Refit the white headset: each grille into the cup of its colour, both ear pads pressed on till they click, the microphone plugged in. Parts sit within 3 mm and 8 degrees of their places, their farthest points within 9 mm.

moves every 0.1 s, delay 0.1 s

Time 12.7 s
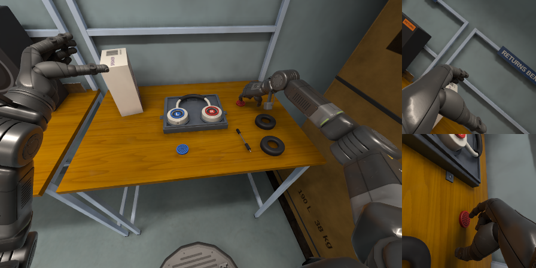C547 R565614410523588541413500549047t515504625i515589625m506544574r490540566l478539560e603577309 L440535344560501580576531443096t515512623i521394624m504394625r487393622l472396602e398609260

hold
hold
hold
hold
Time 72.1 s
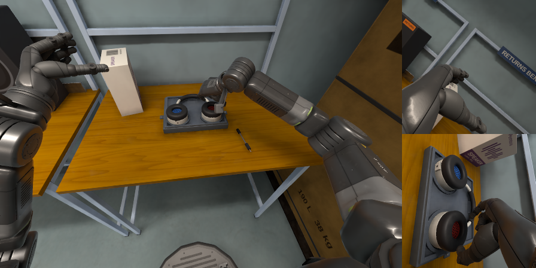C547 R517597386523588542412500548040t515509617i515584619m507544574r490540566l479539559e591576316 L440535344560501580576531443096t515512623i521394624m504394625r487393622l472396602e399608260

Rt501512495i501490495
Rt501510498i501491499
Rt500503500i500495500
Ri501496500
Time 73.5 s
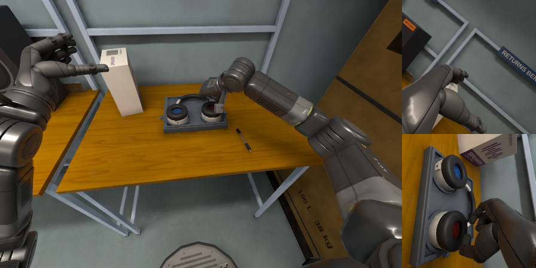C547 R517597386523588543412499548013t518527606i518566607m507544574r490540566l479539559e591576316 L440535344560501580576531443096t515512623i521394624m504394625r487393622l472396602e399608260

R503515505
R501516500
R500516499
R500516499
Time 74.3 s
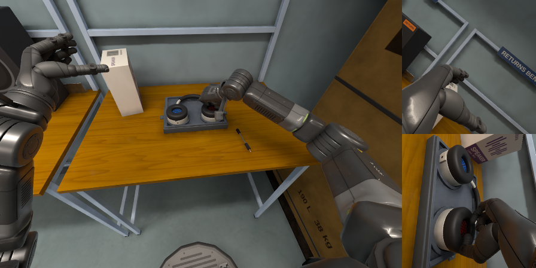C547 R518605390521587545413496549012t517528605i518566606m507544574r490540566l479539559e591580316 L440535344560501580576531443096t515512623i521394624m504394625r487393622l472396602e399609261

Rt501501501i500500502
R501520498t501503500i500498501m500500498r500501498l500500498
R501511498t502504500i501497501m500500497r501500497
R501501498i500497501m500500497l501500497
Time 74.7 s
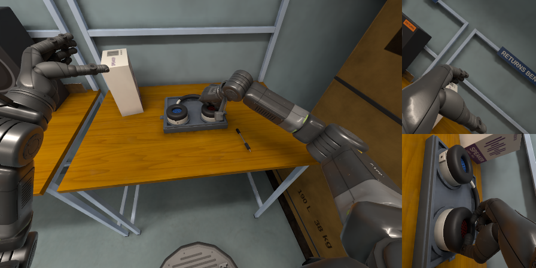C547 R518605390521587545413496549011t516529605i518566605m507544573r490540565l479539558e591580316 L440535344560501580576531443096t515512623i521394624m504394625r487393622l472396602e399609261

R501491498m500500497r500500497
R501487498t500496501i500501502m500500503r500500502l500500502
Rr500500502
R500494498r500500502
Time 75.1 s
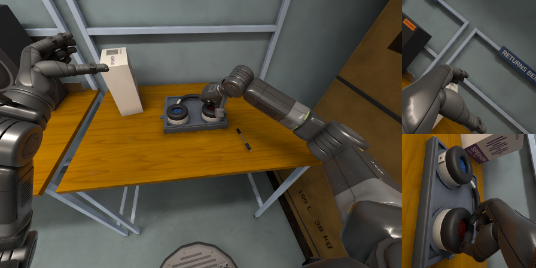C547 R518603388523588542413499549008t518531605i518564607m507544570r490540563l479539557e591578315 L440535344560501580576531443096t515512623i521394624m504394625r487393622l472396602e399608260

Rr500500502l500500501
hold
hold
R500490499t499496500i499504500
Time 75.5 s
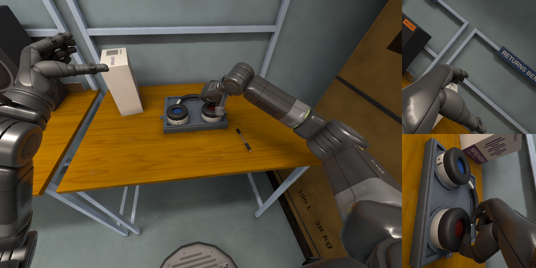C547 R518602388523588542412499548012t517528606i518566607m507544574r490540566l479539559e591578316 L440535344560501580576531443096t515512623i521394624m504394625r487393622l472396602e399608260

R500481499t499490501i498510500
R500475499t498488504i498514505
R500477499t497485512i498517513
R501484499t499485515i499514516
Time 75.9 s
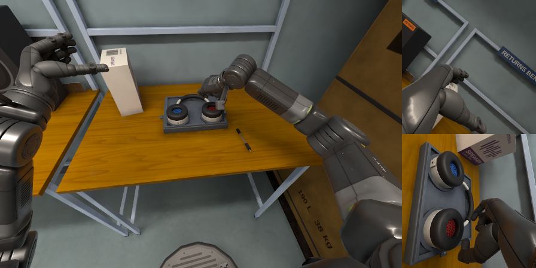C547 R518595388523588543412499548029t516517609i516578611m507544574r490540566l479539559e590576317 L440535344560501580576531443096t515512623i521394624m504394625r487393622l472396602e399608260

Rt500481513i500515511
Rt503485507i500512505
R500499499t502491502i500507501
Rt499497500
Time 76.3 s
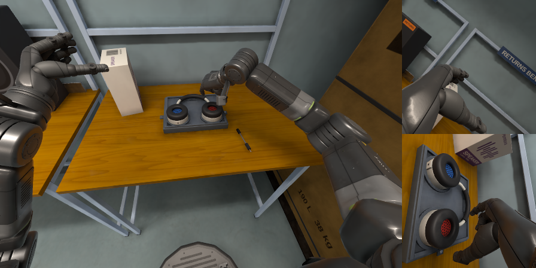C547 R518592388523588542412499548061t516496625i515599625m507544574r490540566l479539559e590574317 L440535344560501580576531443096t515512623i521394624m504394625r487393622l472396602e399608260

hold
R500498499 L500498498
R500493499e498499499 L501493498e514503504
R500484499e495495497 L501484497e528502507
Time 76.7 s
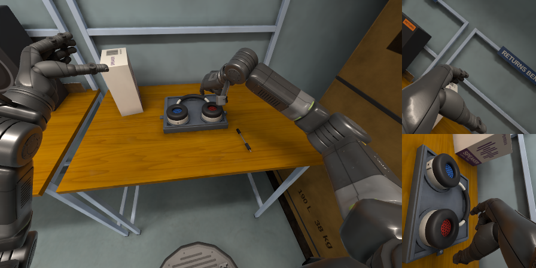C547 R518592388523588542412500548062t515495624i515599625m507544574r490540566l479539559e590574317 L440535344560501580576531443096t515512623i521394624m504394625r487393622l472396602e399608260

R501476498e493488496 L501476497501500500500e536496508
R501471498e492484496 L500470498e534488509
R500470499e492482497 L500470499e531483510
R499474500e492483497 L500474500e526483507
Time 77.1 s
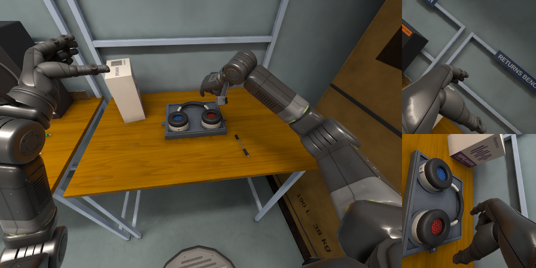C545 R517590392523588543412499548062t515494624i515599625m507544574r490540566l479539559e586578320 L439533347560500580576532443096t515512623i521394624m504394625r487393622l472396602e412614268

R499479500e494484496 L500479500e522484502
R500480499e495485496 L499480500e523484501
R500482499e495486496 L500482500e525485499
R500489499e495492496 L500490500499500500500e525491498
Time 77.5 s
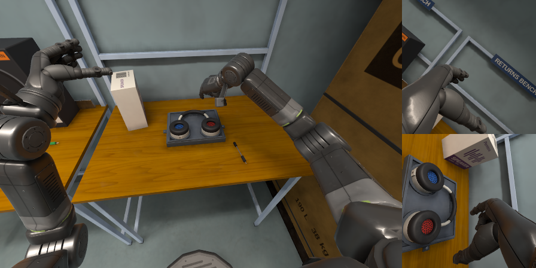C544 R516592395523588542412499548062t515494624i515599625m507544574r490540566l479539559e583581321 L438535350560500580576532443096t515512623i521394624m504394625r487393622l472396602e421617271

R500496499e497498497 Le518497499
R500500499
hold
hold
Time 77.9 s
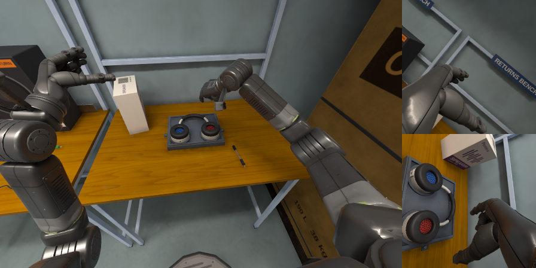C544 R516594395523588542412500548062t515494624i515599625m507544574r490540566l479539559e582583321 L438537351560501580576531443096t515512623i521394624m504394625r487393622l472396602e425619272

hold
B500501499
B501506494
B502516485
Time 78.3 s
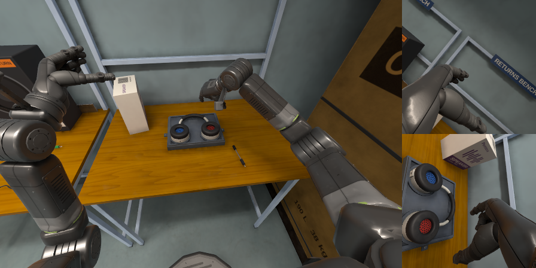C544 R516594395523588542412499548062t515494624i515599625m507544574r490540566l479539559e581583321 L438537351560501580576531443096t515512623i521394624m504394625r487393622l472396602e425619272

B504528475
B506539465
B508548457
B509555450
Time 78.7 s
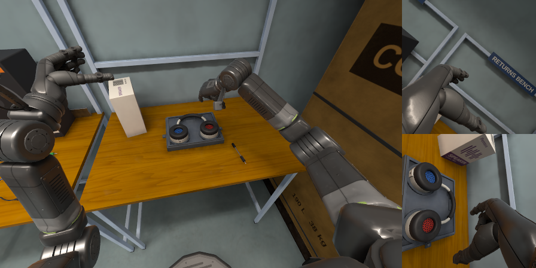C544 R515594395523588542412499548062t515494624i515599625m507544574r490540566l479539559e581583323 L437537351560501580576531443096t515512623i521394624m504394625r487393622l472396602e425619271

B511561444
B512565440
B512566439
B512567439
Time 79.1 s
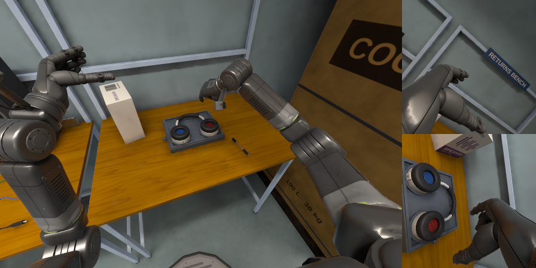C544 R516594395523588542412499548062t515494624i515599625m507544574r490540566l479539559e581583321 L438537351560501580576531443096t515512623i521394624m504394625r487393622l472396602e425619272

B511563442
L500499499 B511559446
B509552451
B508545458
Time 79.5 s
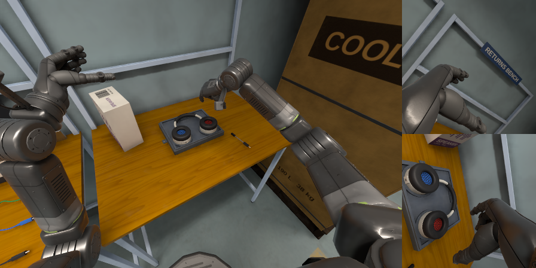C544 R517594395523587543412500548062t515494624i515599625m507544574r490540566l479539559e583583321 L438537351560501580576531443096t515512623i521394624m504394625r487393622l472396602e426619272

B506536467
B504526477
B501513488
hold
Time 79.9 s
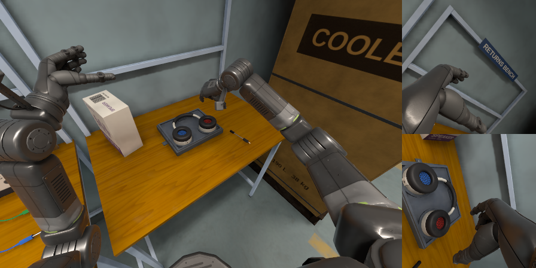C544 R517594395523587543412500548062t515494624i515599625m507544574r490540566l479539559e584583321 L439537351560501580576531443096t515512623i521394624m504394625r487393622l472396602e427619272

hold
hold
hold
hold
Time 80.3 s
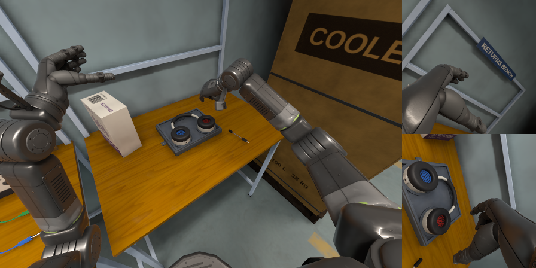C544 R516594395523588542412499548062t515494624i515599625m507544574r490540566l479539559e581583321 L438536351560501580576531443096t515512623i521394624m504394625r487393622l472396602e424619272

hold
hold
hold
hold
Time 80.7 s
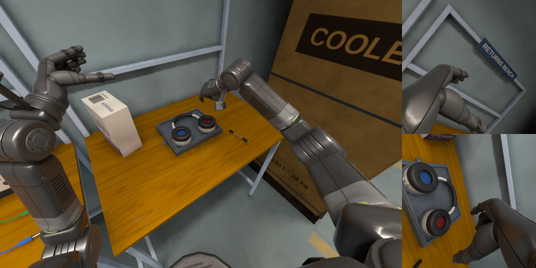C544 R516594395523588542412500548062t515494624i515599625m507544574r490540566l479539559e582583321 L438537351560501580576531443096t515512623i521394624m504394625r487393622l472396602e425619272

hold
hold
R502501499500503500500t500506500i500494500
R505504499500507500500t500509499i500488496
R508508498500512500500t500512494i500488493
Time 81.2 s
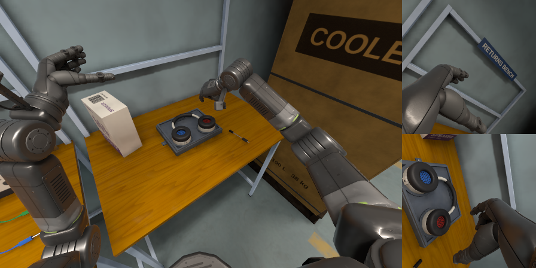C544 R517595395524588542414499550056t515498624i515595625m507544574r490540566l479539559e582583321 L438537351560501580576531443096t515512623i521394624m504394625r487393622l472396602e425619272

R510511498500514501500t500512487i500489486
R512513498500517501500t501512484i501489486
R514514499500519501500t501510488i501490490
R515516499500521500500t502512494i502490496
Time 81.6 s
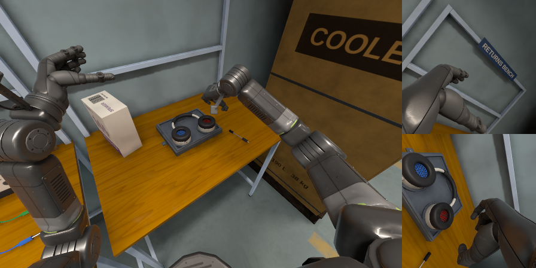C544 R521599395531588536426499567031t516514610i516577610m507544574r490540566l479539559e582586319 L438537351560501580576531443096t515512623i521394624m504394625r487393622l472396602e425619272

R515516499500522500500t501510498i501491499
R515516499500521501500t501510499i501495500
R516516499500521501500i501495500
R516516499500521501500t499496499i500498499r500500499
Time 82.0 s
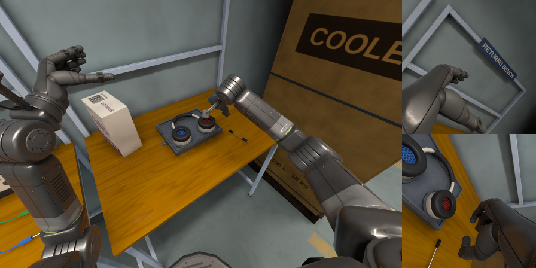C544 R528606394539589526448498585014t517527607i517568608m507544574r490540566l479539559e581590318 L438537351560501580576531443096t515512623i521394624m504394625r487393622l472396602e425619272

R516516499500522500500t500502498i501491497m500500498r500500498l500500498
R516516499500522500500t500499500i500498500m500500501r499500500l501500500
R516516499500521500500t501502500i500500501r500500501l500500501
R516516499501521501500i500501501m500500501r500500501
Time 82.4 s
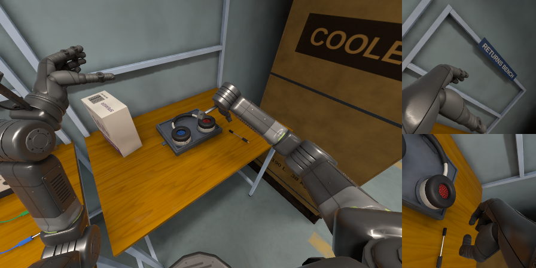C544 R534612394543589515472498596010t517527605i518562606m507544573r490540565l479539558e579592318 L438537351560501580576531443096t515512623i521394624m504394625r487393622l472396602e425619272

R516516499501521501500t500506498i501494498m500500498r500501498l500500499
R516516499501521500500t500501500i500501500m499500500r500501500l501500500
R516516500500521500500t500501501
R516516500500521500500m500500501r500500501l500500501
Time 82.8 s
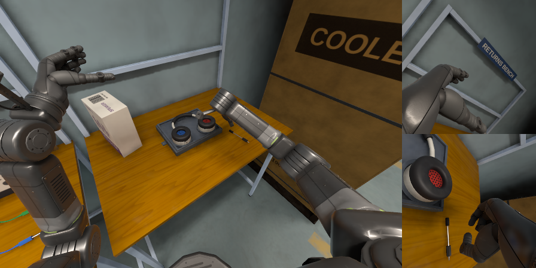C544 R541620393545589501503497600008t517530605i518562607m506544574r490541565l479539559e575596317 L438537351560501580576531443096t515512623i521394624m504394625r487393622l472396602e425619272

R516516499501521501500
R516516499501521500500e491501501
R517516499501521500500
R516515500501521500500
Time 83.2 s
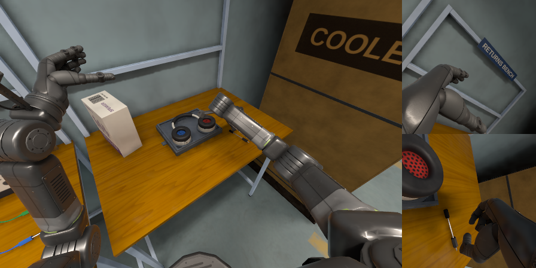C544 R547627393543590489532497595010t517530607i518565607m506544574r490541566l478539560e571597317 L438537351560501580576531443096t515512623i521394624m504394625r487393622l472396602e425619272

R516517499501521501500
R515517499501521501500
R515516499501520500500
R512514499501517500500
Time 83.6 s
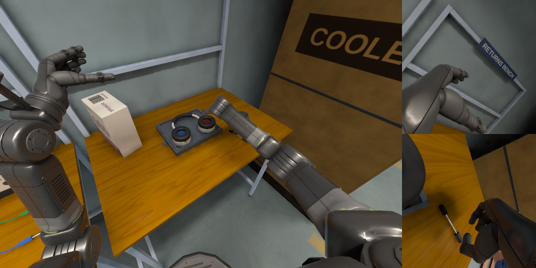C544 R553633393538590479555496584010t517530607i518565607m506544574r490541566l478539560e567597318 L438537351560501580576531443096t515512623i521394624m504394625r487393622l472396602e425619272

R509512499501514500500
R506511499500510500500
R504509499500507500500
R501505499
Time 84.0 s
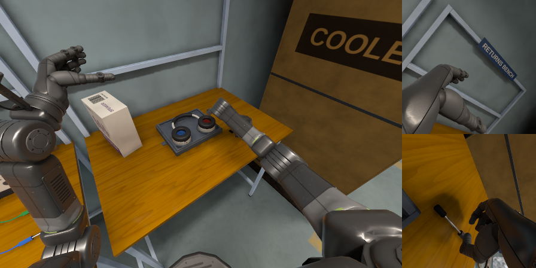C544 R557640392532590472571496570010t517530607i518565607m506544574r490541566l478539560e562596319 L438537351560501580576531443096t515512623i521394624m504394625r487393622l472396602e425619272

hold
hold
hold
R500506499
R499512499
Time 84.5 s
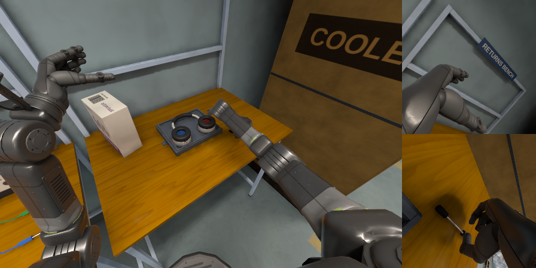C544 R557641392532591472573496569010t517530607i518565607m506544574r490541566l478539560e561597319 L438537351560501580576531443096t515512623i521394624m504394625r487393622l472396602e425619272

R499515498
R499511499
R500507498
R499503499
